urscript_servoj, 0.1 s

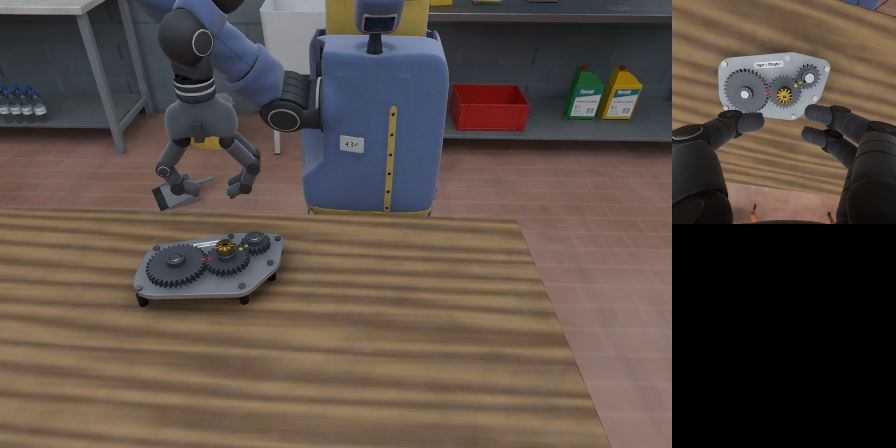R joints 157 36 -131 109 -80 48 47, 632 -270 1062, 1 0 -100, -19 98 0, 46, tips 0 -35 159, 15 33 160, -15 33 160. Torso joints 382. Base. Camera 1334 2 1546, -79 -7 -61, -8 100 0
servoj([2.7354, 0.6307, -2.2899, 1.9111, -1.4001, 0.8384, 0.8234])
rq_move(179)
set_thumb([0.000, -0.035, 0.159])
set_index([0.015, 0.033, 0.160])
set_middle([-0.015, 0.033, 0.160])
set_torso([0.382])
set_base([0.000, 0.000, 0.0000])

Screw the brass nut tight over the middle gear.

halt
